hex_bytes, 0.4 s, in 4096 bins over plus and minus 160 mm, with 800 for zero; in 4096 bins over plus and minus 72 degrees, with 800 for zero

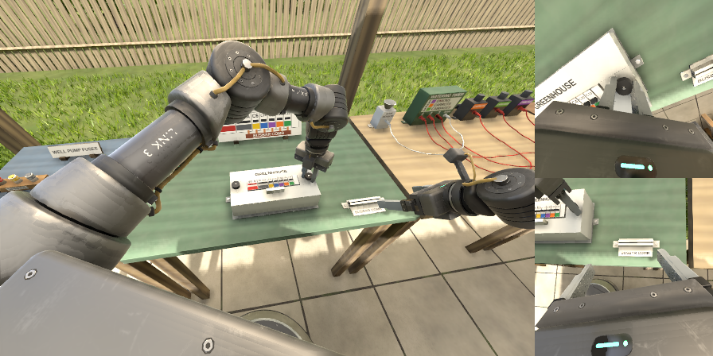R 351 417 299, -22 79 58, 93 0 37, 110. L 146 512 455, 0 100 0, 81 0 -58, 25. Base. Head 16 49. Camera 1453, 0 75 66, 100 0 0

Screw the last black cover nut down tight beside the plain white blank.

8008008008008008000007FD80C8007FF800B3CD75800800800800800
